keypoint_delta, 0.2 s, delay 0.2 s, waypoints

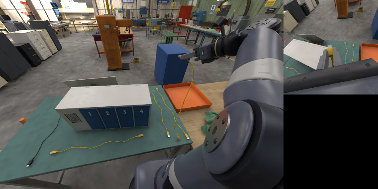R 206 168 456, -53 49 70, 80 0 60, 15. Base. Head -4 42. Camera 707, 0 67 74, 100 0 0

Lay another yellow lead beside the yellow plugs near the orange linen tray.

R495553574531504521510504500 B501500500
